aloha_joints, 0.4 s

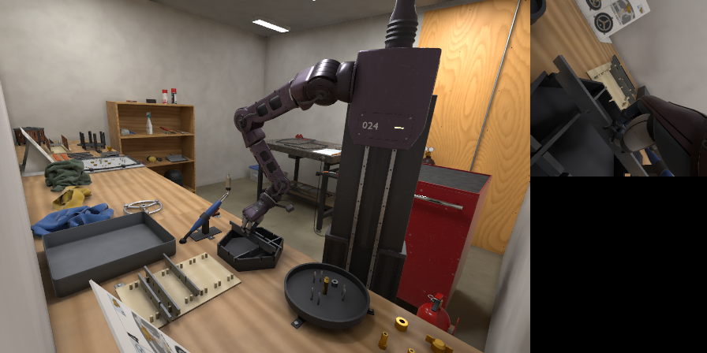R joints -40 67 -58 108 -52 -72 127, 74 -377 78, 0 -29 -96, 94 -32 10, 0, tips 12 33 104, 20 45 106, 5 45 105, -8 35 48, -17 32 45. Torso joints 926. Base. Camera 796 7 521, -87 -40 -27, -43 90 6
[-0.695, 1.175, -1.014, 1.886, -0.912, -1.264, 2.224, 0.00, 0.012, 0.033, 0.104, 0.020, 0.045, 0.106, 0.005, 0.045, 0.105, -0.008, 0.035, 0.048, -0.017, 0.032, 0.045, 0.926, 0.000, 0.000, 0.000]

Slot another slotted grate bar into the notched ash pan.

[-0.688, 1.159, -1.014, 1.867, -0.916, -1.255, 2.222, 0.00, 0.018, 0.067, 0.085, 0.015, 0.027, 0.096, 0.004, 0.027, 0.094, -0.008, 0.035, 0.047, -0.017, 0.032, 0.046, 0.926, 0.000, 0.000, 0.000]
